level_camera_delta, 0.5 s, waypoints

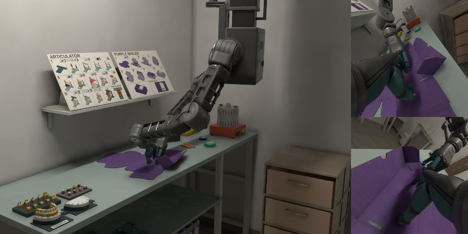R -86 657 2056, -17 98 4, -25 0 -97, 69, tips 15 -11 122, 15 103 124, 6 44 74, -10 40 66. L -118 627 1928, 10 99 11, -26 13 -96, 21, tips 17 -22 106, 17 -72 108, 6 -43 74, -10 -40 66. Base. Camera 671, 0 20 98, 100 0 0

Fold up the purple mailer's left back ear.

R509513502501498498486t497503500i506488503m500501500r500500500 L400510480504502509501t500500500i500500500m500500499r500500500 B500501500
